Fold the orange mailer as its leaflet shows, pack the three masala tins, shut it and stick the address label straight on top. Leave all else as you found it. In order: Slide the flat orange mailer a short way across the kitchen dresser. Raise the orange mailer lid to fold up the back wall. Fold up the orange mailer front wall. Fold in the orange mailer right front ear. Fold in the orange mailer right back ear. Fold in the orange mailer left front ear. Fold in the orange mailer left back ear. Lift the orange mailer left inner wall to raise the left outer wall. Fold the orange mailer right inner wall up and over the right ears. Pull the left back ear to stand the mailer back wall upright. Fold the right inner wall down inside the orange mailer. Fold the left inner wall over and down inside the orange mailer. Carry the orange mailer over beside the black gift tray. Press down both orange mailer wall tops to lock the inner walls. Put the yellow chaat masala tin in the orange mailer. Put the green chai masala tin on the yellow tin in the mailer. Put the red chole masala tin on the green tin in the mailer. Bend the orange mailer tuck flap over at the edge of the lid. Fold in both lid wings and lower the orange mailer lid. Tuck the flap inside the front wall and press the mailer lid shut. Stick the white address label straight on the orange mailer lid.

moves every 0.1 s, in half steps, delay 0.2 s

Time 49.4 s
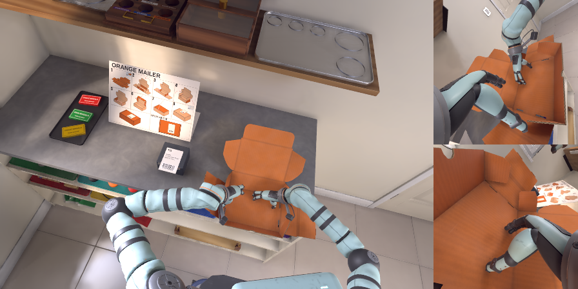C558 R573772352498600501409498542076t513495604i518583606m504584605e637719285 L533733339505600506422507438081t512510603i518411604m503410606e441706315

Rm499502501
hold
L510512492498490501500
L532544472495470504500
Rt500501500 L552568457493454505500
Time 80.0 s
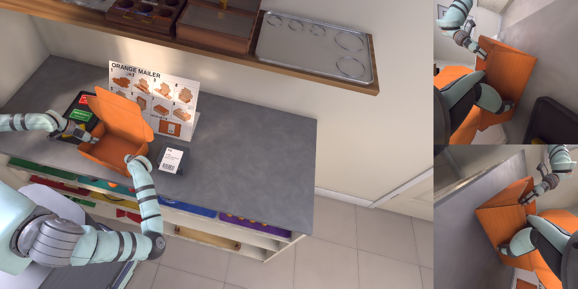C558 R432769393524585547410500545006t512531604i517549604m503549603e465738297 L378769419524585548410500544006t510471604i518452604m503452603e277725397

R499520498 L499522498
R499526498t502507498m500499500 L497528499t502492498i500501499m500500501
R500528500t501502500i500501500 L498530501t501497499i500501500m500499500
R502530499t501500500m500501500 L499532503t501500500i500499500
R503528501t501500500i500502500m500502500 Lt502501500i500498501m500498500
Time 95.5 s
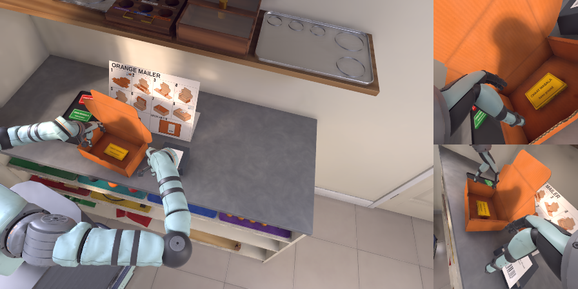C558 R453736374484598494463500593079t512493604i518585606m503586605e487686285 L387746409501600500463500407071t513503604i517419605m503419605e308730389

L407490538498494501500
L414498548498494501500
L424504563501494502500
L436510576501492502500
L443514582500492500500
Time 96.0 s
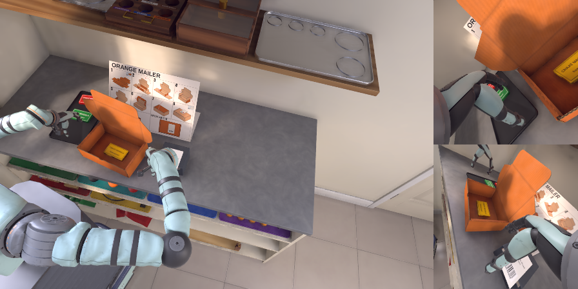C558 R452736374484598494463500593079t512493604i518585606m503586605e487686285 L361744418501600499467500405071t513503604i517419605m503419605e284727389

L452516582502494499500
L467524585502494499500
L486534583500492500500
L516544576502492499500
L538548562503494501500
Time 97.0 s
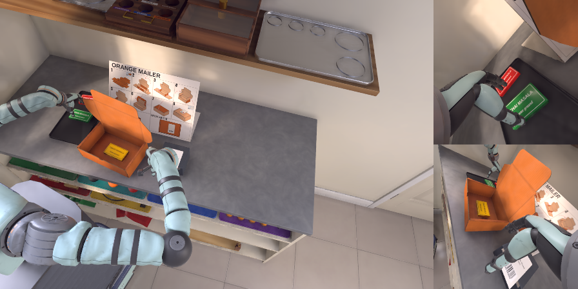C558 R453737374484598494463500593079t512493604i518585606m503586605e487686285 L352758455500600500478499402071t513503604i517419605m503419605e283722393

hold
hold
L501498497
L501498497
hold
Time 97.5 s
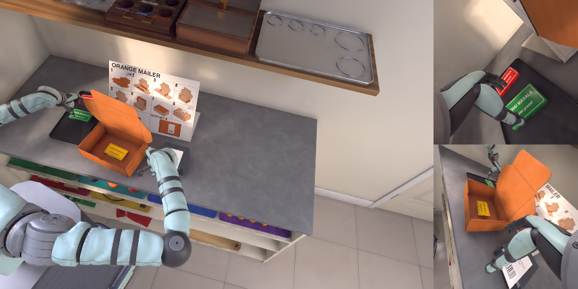C558 R452736374484598494463500593079t512493604i518585606m503586605e487686285 L352758455500600500478500403071t513503604i517419605m503419605e283722393

hold
L497530499
L497560499
L497558497
L498544496
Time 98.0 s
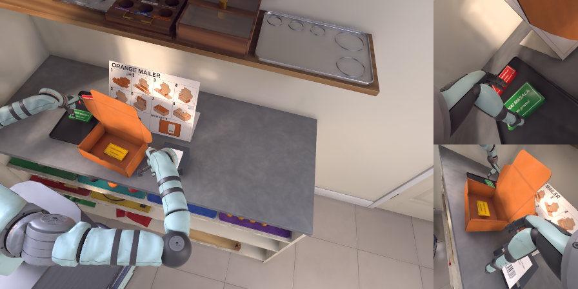C558 R452736374484598494463500593079t512493604i518585606m503586605e487686285 L353763455500600500478500402071t513503604i517419605m503419605e284723393

L499522498
hold
L499500498
Lt500497500i500502500m500503500
Lt500492500i500508500m500509500
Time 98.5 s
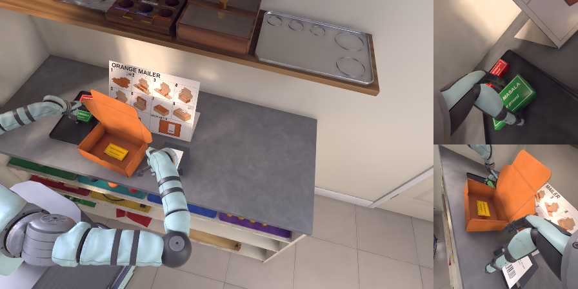C558 R452736373484598494463500593079t512493604i518585606m503586605e487686285 L353771455500600500478500403071t513503604i517419605m503419605e285726390

Lt500488500i500511500m500512500
Lt500488500i500511500m500513501
L497500497t500495500i500502500m500501500
Lt501485500i500507500m500503500
Lt501475497i500514499m500507499
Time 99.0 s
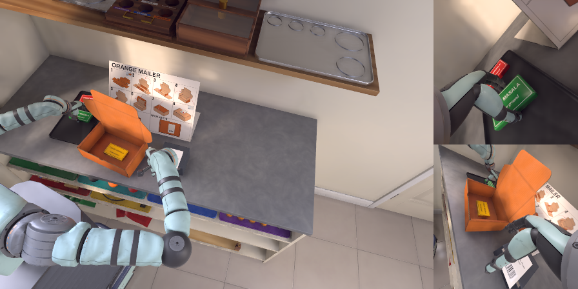C558 R452736374484598494463500593079t512493604i518585606m503586605e487686285 L353771455500600501478500403055t513495605i517428606m503428605e285726390

Lt502472496i500517498m500508499
L497494499t502472495i500519498m500510499
L493458494t502472495m500511499e487486510
L488418487i499519497m500511498e475476512
L476408467499502498500
L465416447499506498500
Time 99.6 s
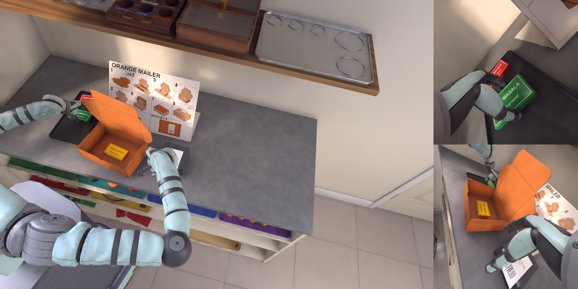C558 R452737374484598494463500593079t512493604i518585606m503586605e487686285 L352768454500600500478500403052t513493605i518428606m503428605e284724391

L479432428500506500500
L504446414500506500500
L527462411498508501500
L546474412498508501500
L558478414498506501500
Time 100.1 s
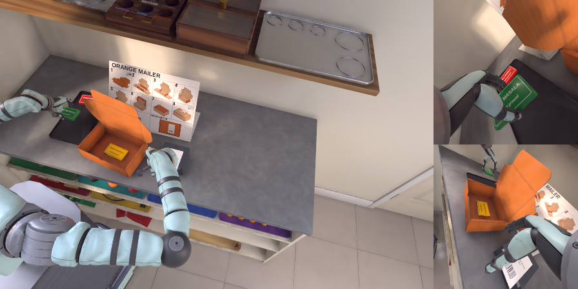C558 R452736373484598494463500593079t512493604i518585606m503586605e487686285 L348748439501600501474501404052t513493605i517429605m503428605e274721389

L562482419500506500500
L573486429500506500500
L582490443500506500500
L590496457498506501500e594512507
L596500465498506501500
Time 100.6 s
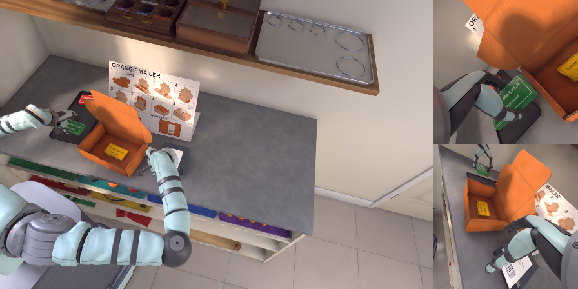C558 R452736374484598494463500593079t512493604i518585606m503586605e487686285 L364744417501600500468500405052t513493605i517429605m503428605e288728389

L597500469499506498500
L596500470499506498500
L596500470499506498500
L587500471t501471495i500518498e577480499
L552498483501502497500e545484503
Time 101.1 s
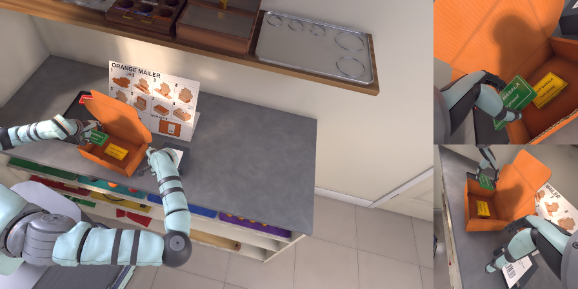C558 R453737374484598494463500593079t512493604i518585606m503586605e487686285 L391744407500600500463499407052t513493605i517429605m503428605e314730389

L515496494501502497500
hold
hold
hold
hold
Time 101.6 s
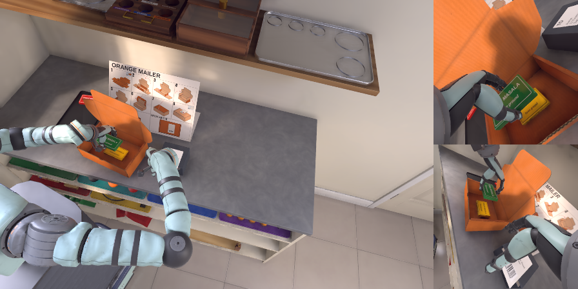C558 R453737374484598494463500593079t512493604i518585606m503586605e487686285 L404744403500600500460500408052t513493605i518429605m503428605e325727389

L497498499
hold
L496496500
hold
hold
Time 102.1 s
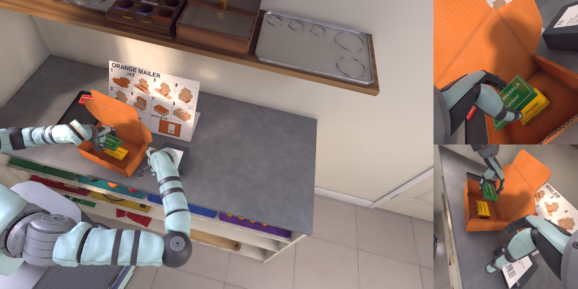C558 R453737373484598494463500593079t512493604i518585606m503586605e487686285 L404745403500600500460500408052t513493605i518429605m503428605e325727389

hold
L501530508
L504564516
L503578514
L502576510e488500503
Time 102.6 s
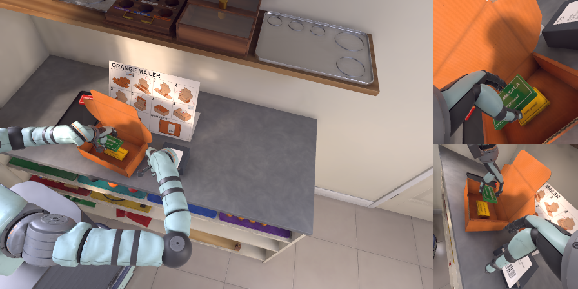C558 R453736373484598494463500593079t512493604i518585606m503586605e487686285 L404750404500600500461500408052t513493605i518429605m503428605e324727389

L500564504e492500501
L496548502t500478497i500514499m501507499e495502498
L496526500t500493500i500505500m500503500
Lt500501500i500499500m500499500
Lt500501500i500499500
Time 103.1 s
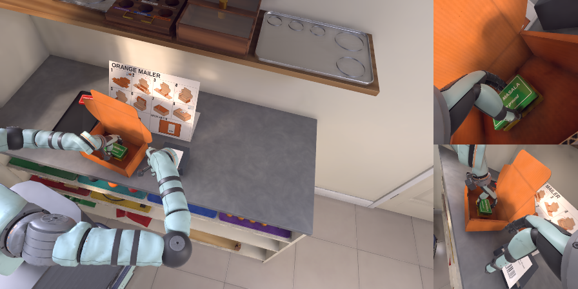C558 R453736374484598494463500593079t512493604i518585606m503586605e487686285 L405767406500600500461500408053t513493605i518429605m503428605e321728389

Lt500501500i500498500m500498500
Lt500501500i500498500m500498500
Lt500505500i500494500m500495500
Lt500507500i500493500m500493500
Lt500505500
hold
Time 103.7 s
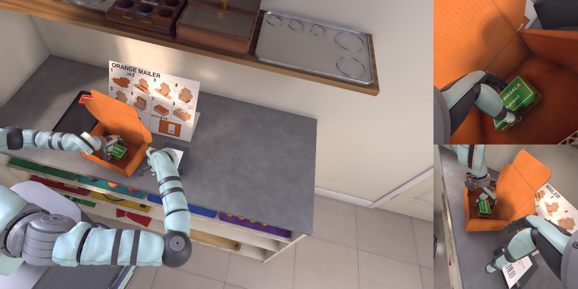C558 R453737374484598494463500593079t512493604i518585606m503586605e487686285 L405768406500600500460500408061t512498605i518424605m503425605e320728389

L497490499
L495452493
L487414490
L464408495500498500500e490498506
L438422506499494498500e466502507
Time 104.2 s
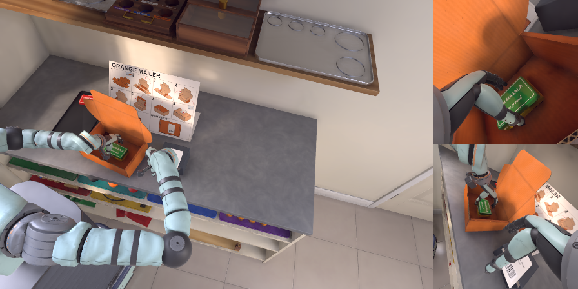C558 R453737374484598494463500593079t512493604i518585606m503586605e487686285 L405763406501600500460500408071t512503605i518419605m503419605e321728389

L416448517498492496500e439510503
L400472524498492496500e418510501
L394482526498490496500e407506499
L393486529498490496500e402498499
L396488531498490494500e399488496
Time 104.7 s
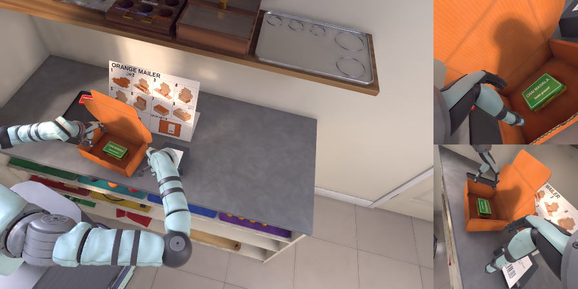C558 R453737373483598494463500593079t512493604i518585606m503586605e487686285 L391746408503600499464500407071t512503605i518419605m503419605e308730390

L399492539498490494500
L408498555498488494500
L421506571498488494500
L434512581498488494500
L442514586500488494500
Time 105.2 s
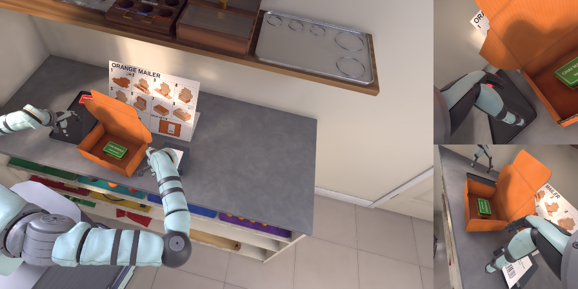C558 R452736374484598494463500593079t512493604i518585606m503586605e487686285 L361744419510599498474500403071t512503605i518419605m503419605e280726388

L455518590500488494500
L469518595500490494500
L492520596500490496500
L514522598500492496500
L528522596502494495500
